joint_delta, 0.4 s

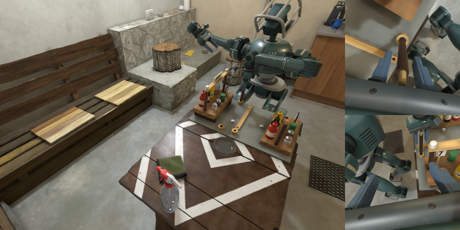R joints 131 76 -105 101 -20 96 -66, 325 -258 340, -25 79 -56, 95 30 0, 92. L joints 109 21 -94 115 -72 85 -152, 333 23 149, -1 0 -100, -90 -43 0, 38. Torso joints 239. Base. Camera 1406 485 784, -52 -58 -63, -73 68 -3

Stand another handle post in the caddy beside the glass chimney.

L500499498504494497505473 B500500500
